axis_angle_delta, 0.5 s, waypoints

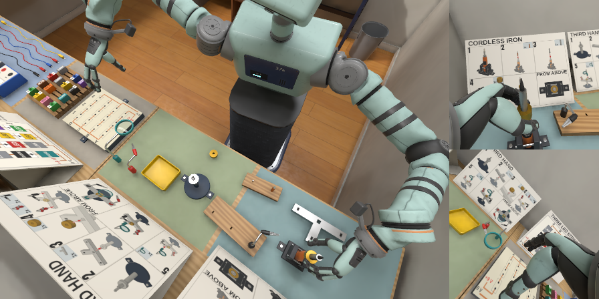R 443 -420 238, 0 0 -100, 98 -21 0, 81, tips 13 -10 103, 18 89 104, 3 90 105. L 641 281 134, 6 -64 -77, -100 -9 0, 31, tips 14 -20 105, 20 -62 105, 6 -66 107. Base. Camera 719 96 694, -40 -20 -90, -42 91 -2

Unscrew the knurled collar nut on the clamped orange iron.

right position: 0.0 0.1 0.0; rotation: -0.93 0.32 -0.17 0.1
left position: 2.2 1.8 0.0; rotation: -0.84 0.52 0.16 0.2; gripper: 2.7; thumb: -0.1 0.1 0.0; index: 0.0 0.3 0.0; middle: 0.0 0.5 -0.1
base: 0.0 0.0 0.1
